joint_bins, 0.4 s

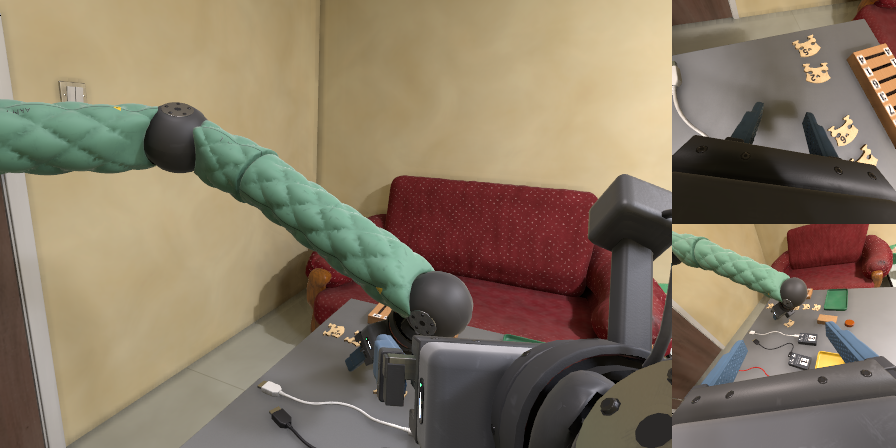R joints 51 44 -35 99 107 -61 140, 857 -185 257, 25 90 -35, 96 -27 -2, 110. L joints 94 16 -118 66 -92 105 156, 913 176 28, -20 64 -74, 95 31 0, 56. Torso joints 591. Camera 699 -405 412, 24 94 -24, 97 -24 3

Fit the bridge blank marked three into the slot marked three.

128 128 128 128 128 128 128 255 133 130 130 131 130 132 127 129 128
